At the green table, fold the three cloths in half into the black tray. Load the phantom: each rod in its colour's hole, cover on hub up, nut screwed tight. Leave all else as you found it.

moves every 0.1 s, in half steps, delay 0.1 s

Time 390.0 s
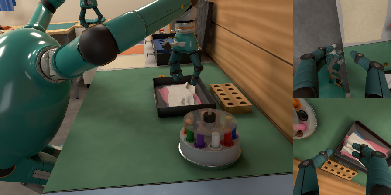C524 R525573447500600499438501579050t500466645i512533647m488533646e470532399 L424549607500600501599500483042t500530646i512471647m488471646e361523632

R483514597502476500500
R483514597502476500500
R485514597502476500500
R485512597502474500500
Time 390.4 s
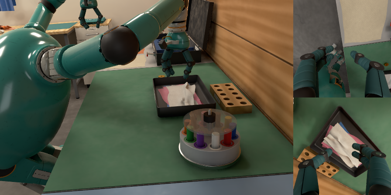C524 R521576472500600500423500564050t500466645i512533647m488533646e484535410 L424549607500600501599500483042t500530646i512471647m488471646e361523632

R485512597500474500500e556512563
R483514597500476500500
R482512599502476500500
R485514597502476500500
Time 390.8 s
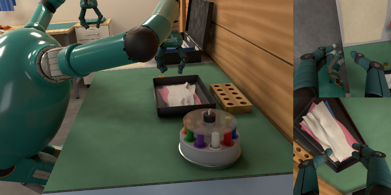C524 R518579494500600500412500548050t500466645i512533647m488533646e496539425 L424549607500600501599500483042t500530646i512471647m488471646e361523632

R485514597500476500500
R483514597500476500500
R483514597502476500500
R485516589502478500500e522512578
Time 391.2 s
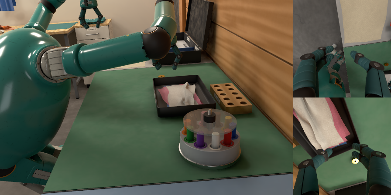C524 R515581512500600500406500533050t500466645i512533647m488533646e503542439 L424549607500600501599500483042t500530646i512471647m488471646e361523632

R487520579500482500500e515508573
R488524571500488498500e510508566
R490524563502490500500
R491526558502492500500
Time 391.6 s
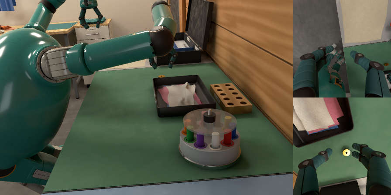C524 R512586530500600500402500521050t500466645i512533647m488533646e507544456 L424549607500600501599500483042t500530646i512471647m488471646e361523632

R493530552500492500500
R495528534
R497524514
R500518502
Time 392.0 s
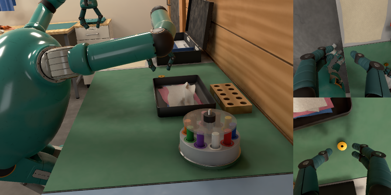C524 R511592539500600499401500517050t500466645i512533647m488533646e508547466 L424549607500600501599500483042t500530646i512471647m488471646e361523632

R500514500
hold
hold
hold
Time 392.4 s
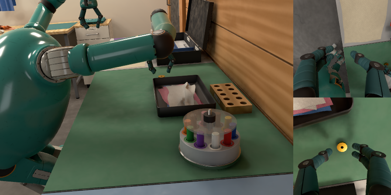C524 R511594539500600500401500517050t500466645i512533647m488533646e508549466 L424549607500600501599500483042t500530646i512471647m488471646e361523632

R500502500t500501500i500499500m500499500
R500506500t500507499i500495499m500495500
R502512498502500500500t500501500i500499500m500499500
R502514498t500507499i500494499m500494499
R502514498t500500501i500499500m500499500
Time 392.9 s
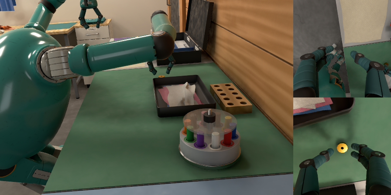C524 R511597539500600501401500517043t500470645i512530646m488530646e508550465 L424549607500600501599500483042t500530646i512471647m488471646e361523632

R502516500t500505500i500496500m500496500
R500518500t500498501i500500501m500501501
R500516500
R500510500i500501500
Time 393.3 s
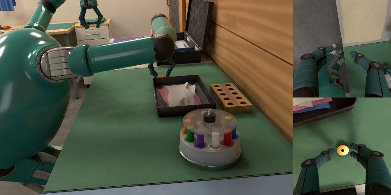C524 R511600539500600501401500517040t500471646i512528647m488528647e508552465 L424549607500600501599500483042t500530646i512471647m488471646e361523632

R500506500
R500504500
hold
hold
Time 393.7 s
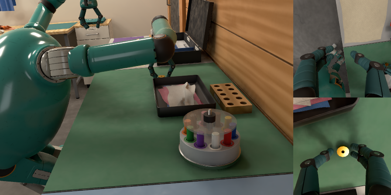C524 R512601539500600501401500517042t500470646i512529646m488529647e508552465 L424549607500600501599500483042t500530646i512471647m488471646e361523632

Rt500505500i500496500m500496500
Rm500495500
Rt500506500i500495500m500495500
Rt500506500i500496500m500495500
Rt500505500i500496500m500495500
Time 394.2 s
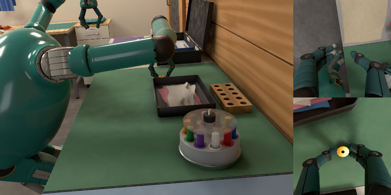C524 R511601539500600501401500517031t500476646i512524646m488524647e508552465 L424549607500600501599500483042t500530646i512471647m488471646e361523632

Rt500505500i500496500m500495500
Rt500505500i500496500m500494500
Rt500501500i500496501m500500499
Ri500496500m500500499
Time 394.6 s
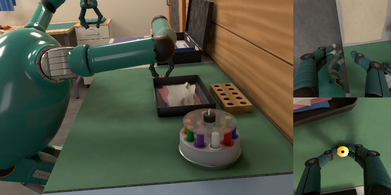C524 R511601539500600501401500517025t500479646i512520647m488522647e508552465 L424549607500600501599500483042t500530646i512471647m488471646e361523632

Rt500500499i500495500
Ri500494500
Rt500507498i500497499m500496499
Rt500516495i500492497m500490498
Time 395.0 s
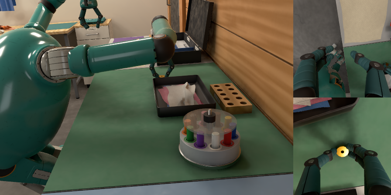C524 R511601539500600501401500517025t500478646i512517647m488522646e508552465 L424549607500600501599500483042t500530646i512471647m488471646e361523632

Rt500523491i500487494m500485495
R498500500t500522490i500484493m500483494
Ri500483493m500482493
hold
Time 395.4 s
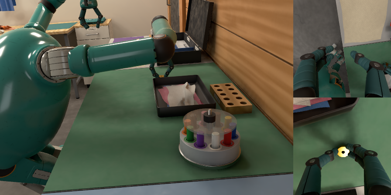C524 R511601539500600501401500517020t500482645i512516646m488522646e508552465 L424549607500600501599500483042t500530646i512471647m488471646e361523632

hold
R500494500m500482494
R500488500
R500480500
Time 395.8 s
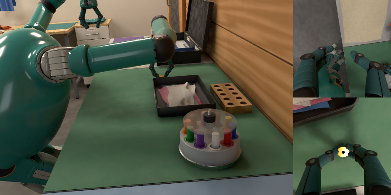C524 R511600539500600501401500517020t500482645i512516646m488522646e508552465 L424549607500600501599500483042t500530646i512471647m488471646e361523632

R500476498
R501470494
R503466488
R506464471e499476477
